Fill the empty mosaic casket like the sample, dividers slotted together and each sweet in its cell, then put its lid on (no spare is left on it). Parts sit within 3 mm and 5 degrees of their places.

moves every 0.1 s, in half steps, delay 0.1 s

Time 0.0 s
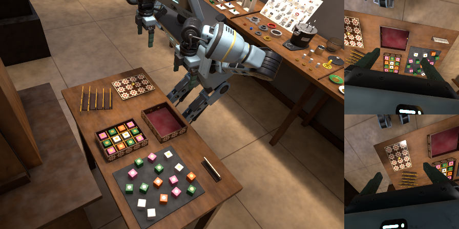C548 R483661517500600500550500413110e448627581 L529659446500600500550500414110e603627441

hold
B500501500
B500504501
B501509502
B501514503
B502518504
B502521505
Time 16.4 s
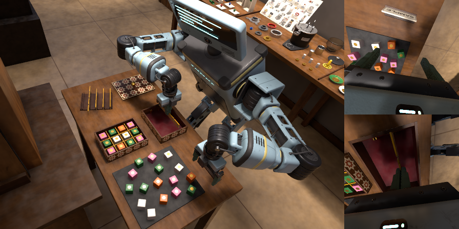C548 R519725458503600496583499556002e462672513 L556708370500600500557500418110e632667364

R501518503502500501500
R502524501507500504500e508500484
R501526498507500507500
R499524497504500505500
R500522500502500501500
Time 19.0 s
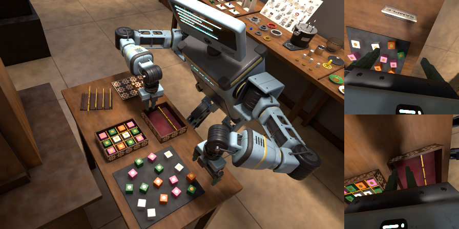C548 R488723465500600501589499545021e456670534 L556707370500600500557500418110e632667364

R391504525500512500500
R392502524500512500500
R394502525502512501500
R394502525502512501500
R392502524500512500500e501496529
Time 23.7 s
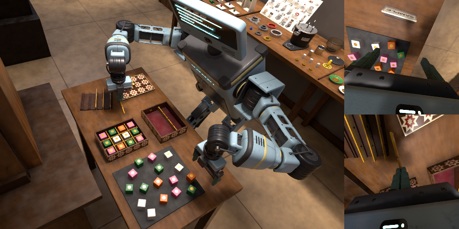C548 R467720465502600498592499540002e455669542 L556708370500600500557500418110e632667364

R603502466498488499500
R603502466498488499500
R603502466498486499500e511494438
R601502468497486498500
R595500471497488498500
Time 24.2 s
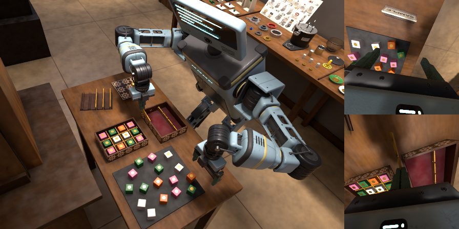C548 R492720457502600497587500550002e458668525 L556707370500600500557500418110e632667364

R584502473498490499500
R559500478498494499500
R536500488500496500500
R518500495
hold
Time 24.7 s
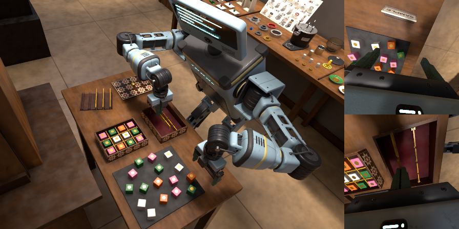C548 R510720451503600496583500556002e461669514 L556708370500600500557500418110e632667364

hold
hold
hold
R497516501499498497500
R496528502
R495524504
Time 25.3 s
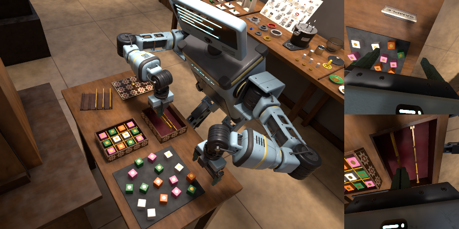C548 R509724451504600496583499556002e461671515 L556708370500600500557500418110e632667364

R497516505
R498514503502500501500
R499518502505500503500
R499524502507500504500
R500528500508500505500e507500481
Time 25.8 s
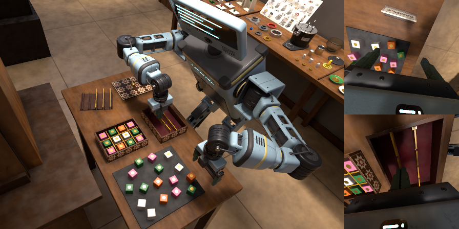C548 R509729451502600499583499556002e461673514 L556708370500600500557500418110e632667364

R500526500
R500522500
R500520500
R500520500
R500516500
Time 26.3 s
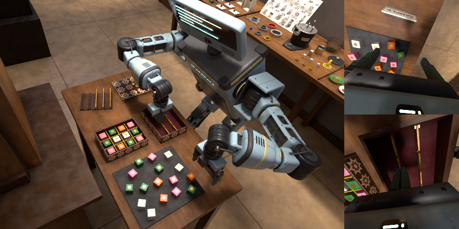C548 R509735451501600501583499556002e462675512 L556707370500600500557500418110e632668364

R500510500
R498506499502500501500
hold
hold
R500506500500500500519
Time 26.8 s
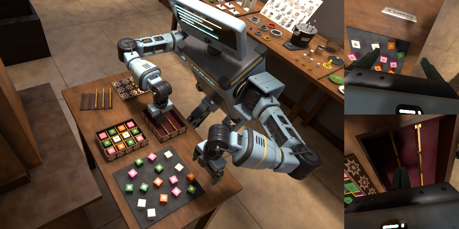C548 R509735451501600501583499556002e462675512 L556708370500600500557500418110e632668364

hold
hold
hold
R500488500
R500468500
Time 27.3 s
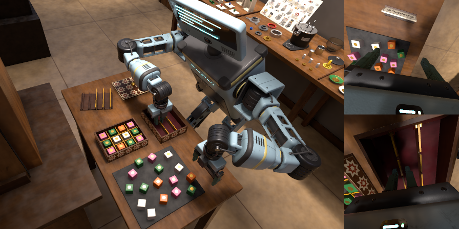C548 R509735451501600501583499556021e462675512 L556708370500600500557500418110e632668364

R488450504500502500500
R466440512500504500500
R441450522500508500500
R417478530502512501500
R403498533500514500500e479496570
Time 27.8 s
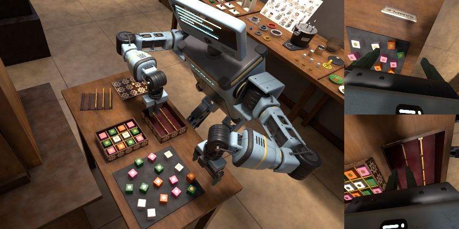C548 R497723456501600501586499551021e458670522 L556708370500600500557500418110e632668364

R399504535500514500500e482496572
R399502535500514500500
R402502535500514500500
R401504536500514500500
R399502535501514503500
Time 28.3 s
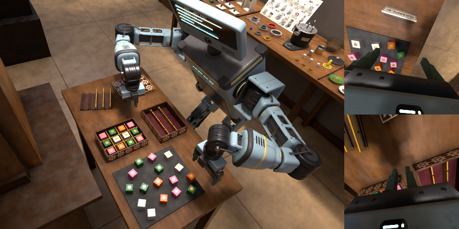C548 R470724465502600501592498539021e455670541 L556708370500600500557500418110e632667364

R400502533501514503500
R402502535500514500500e500496538
R402502535500514500500
R400502533500514500500
R402502535502514501500
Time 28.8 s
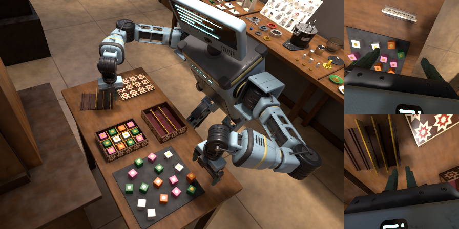C548 R442725475502600501596498526021e455671550 L556708370500600500557500418110e632667364

R407502533501512503500
R426502526499510502500
R450502518499508502500
R473500509
R489500502
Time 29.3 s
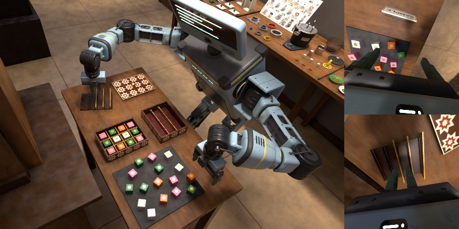C548 R425725481501600500598499518021e455672552 L556708370500600500557500418110e632667364

hold
hold
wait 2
R500514500e501498503
R500528500
R499536502
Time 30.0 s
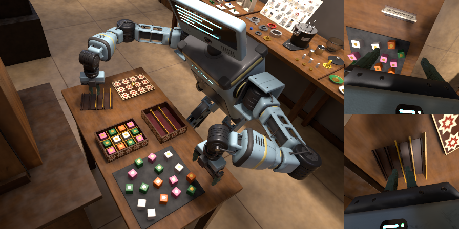C548 R425727481500600501598499518021e455672551 L556708370500600500557500418110e632668364

R500538500
R500532500
R500522500
R500512500
hold
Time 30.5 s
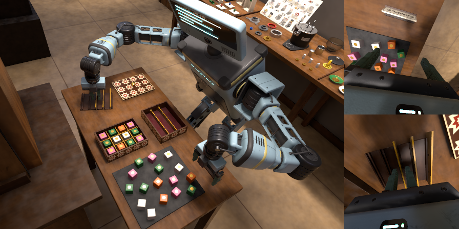C548 R425735482501600501598499518021e455675551 L556708370500600500557500418110e632668364

hold
R500498500500500500479
hold
hold
hold
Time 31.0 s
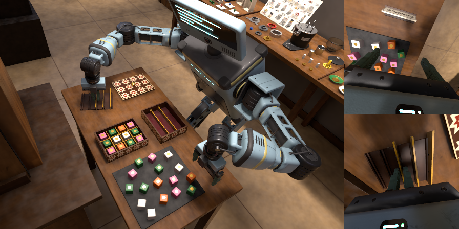C548 R425735481501600501598499518003e455675551 L556708370500600500557500418110e632668364

hold
hold
R500482500
R500460500
R506434499
R518422495501504498500e502462501
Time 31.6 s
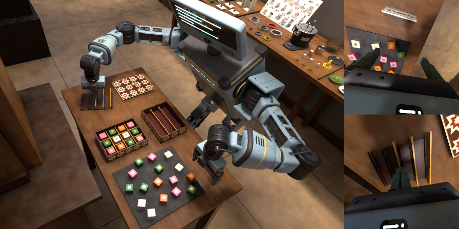C548 R425729481500600500598500518002e455672552 L556708370500600500557500418110e632668364

R548440481500516500500
R578468467500528500500
R593490462498534499500
R596498462497534501500
R596502462497534501500e500492478
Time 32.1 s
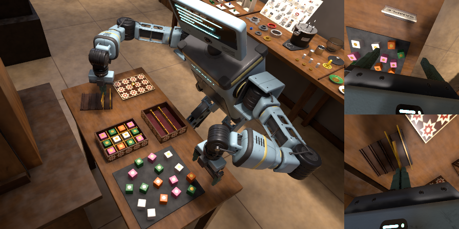C548 R445718473499600499600501494002e455668550 L556708370500600500557500418110e632667364

R596502462498534499500
R596502462498532499500
R599502461497532501500
R596500462497534501500
R596500462498534499500e507494441
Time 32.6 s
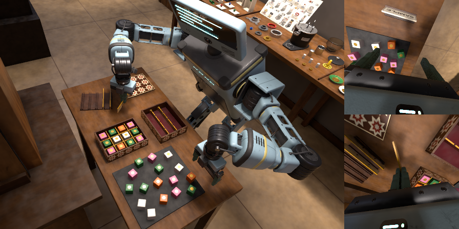C548 R469719464498600498594501467002e455667538 L556708370500600500557500418110e632667364

R596502462498534499500e510492435
R596502462497534501500e514488433
R596502462497534501500
R596500462497534501500
R596502462498534499500
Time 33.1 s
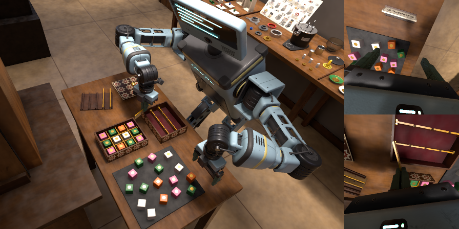C548 R495719453496600497579501438002e460665519 L556708370500600500557500418110e632667364

R593500462497532501500
R588502466499530502500e540488423
R578500471500526500500
R553500480498520499500
R532500487498512499500
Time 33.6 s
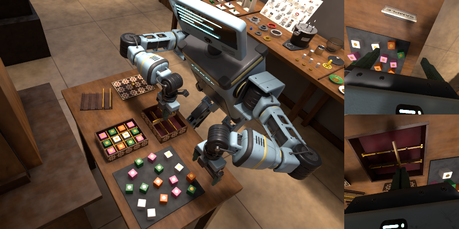C548 R519719444494600497559501419002e469663500 L557708370500600500557500418110e632667364

R513500494
R504500498
hold
hold
hold
R501518503497502501500
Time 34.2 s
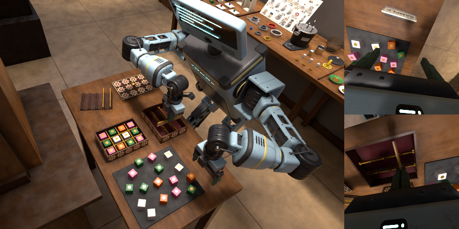C548 R521720443494600497556500417002e470663499 L556708370500600500557500418110e632667364

R502534504
R502530504499500502500
R503516502
R503514502501500498500
R502518501503500495500
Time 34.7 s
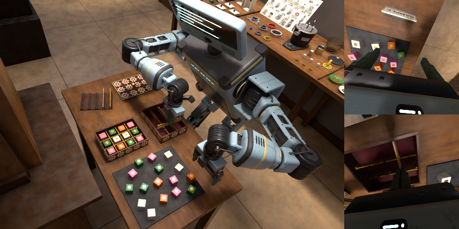C548 R522726443494600496556500417002e470667499 L556708370500600500557500418110e632667364

R499524502505500492500
R498526499506500490500
R498526499504500493500
R498522499
R500520500
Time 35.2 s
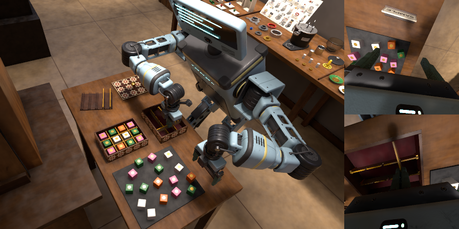C548 R522732443500600500556500417002e469672499 L556708370500600500557500418110e632667364

R500518500
R500514500
R500510500
R500506500
hold
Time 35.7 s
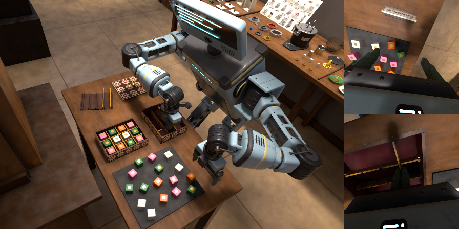C548 R522735443500600500556500417002e470674499 L556708370500600500557500418110e632667364

hold
R500502500501500498519
hold
R500502500
hold
R500490500e501486498
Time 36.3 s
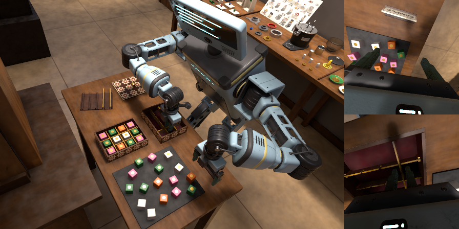C548 R522736443501600500556500417021e469674499 L556708370500600500557500418110e632667364

R500470500
R491450504500496500500
R473438513500488500500
R449450524500480500500
R424478534500472500500
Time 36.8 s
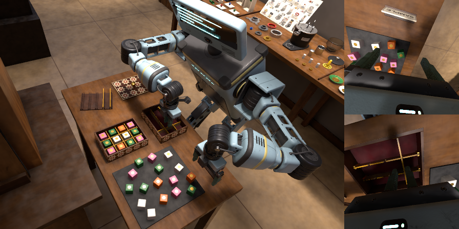C548 R517724445501600500561500421021e466667505 L556708370500600500557500418110e632667364

R410498540500466500500
R406504542500466500500
R406502542500466500500e472502577
R406502542502464501500e476496578
R408502541502464501500
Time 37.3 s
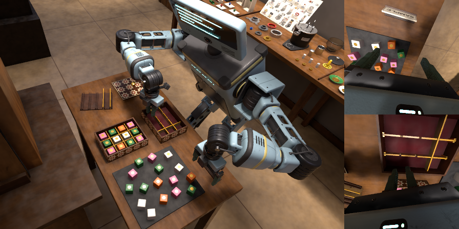C548 R493724456501600500582499443021e457668527 L556708370500600500557500418110e632667364

R408502541500464500500
R408504543500464500500
R406502542499466502500
R408502541501466503500
R408502541502464501500e499498547
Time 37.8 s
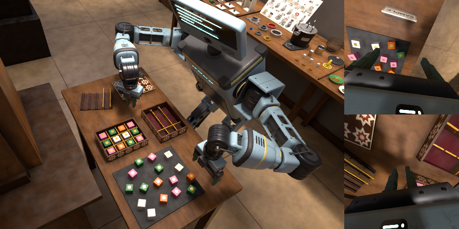C548 R465724469501600500597499476021e455670545 L556708370500600500557500418110e632667364

R408502541500464500500e500496548
R406502542500464500500e502498542
R409502542499466502500
R416504539499468502500
R431502530502474501500
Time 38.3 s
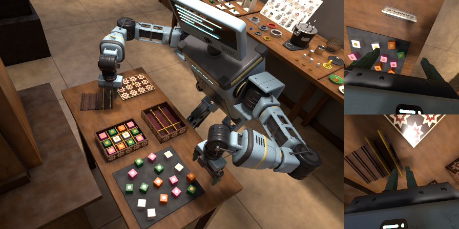C548 R442725479501600500600499506021e455670556 L556708370500600500557500418110e632667364

R454500520502482501500
R476500511500490500500
R491500504500496500500
hold
R500500500
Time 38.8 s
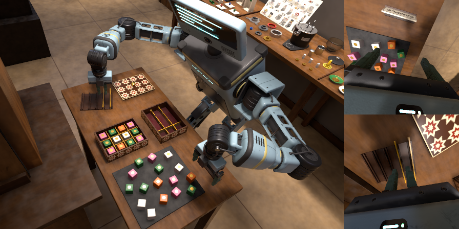C548 R433725483501600501598498518021e455671556 L556708370500600500557500418110e632667364

hold
hold
hold
R500514500
R500528500
R500538500
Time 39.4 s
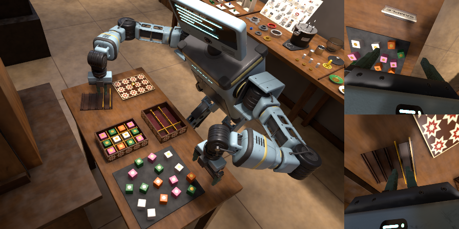C548 R433729483501600501598499518021e455672556 L556708370500600500557500418110e632667364

R500540500
R500532500
R501522498499500502500
R500510500
R500504500
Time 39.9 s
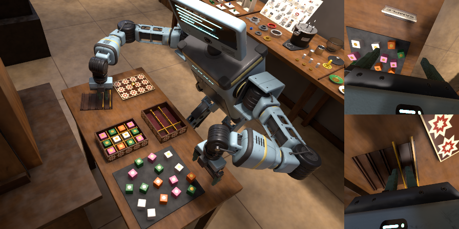C548 R434735483501600501598499518021e455675556 L556708370500600500557500418110e632667364

hold
R500500500500500500479
hold
hold
hold
